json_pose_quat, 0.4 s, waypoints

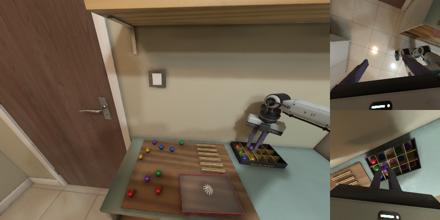R 372 -609 76, -1 1 -100, -85 -53 0, 21. L 271 399 196, 0 0 -100, 0 -100 0, 128. Base. Head -21 30. Camera 155 -33 529, 81 -31 -50, -36 -93 0
{"right": {"position": [0.372, -0.609, 0.076], "rotation": [0.003, -0.875, 0.485, 0.005], "gripper": 0.021}, "left": {"position": [0.271, 0.399, 0.196], "rotation": [0.000, 1.000, 0.001, 0.000], "gripper": 0.128}, "base": [0.000, 0.000, 0.000], "head": [-0.367, 0.523]}

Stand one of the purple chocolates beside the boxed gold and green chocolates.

{"right": {"position": [0.373, -0.610, 0.070], "rotation": [0.000, -0.875, 0.484, -0.001]}, "left": {"position": [0.270, 0.400, 0.196]}, "head": [-0.365, 0.523]}
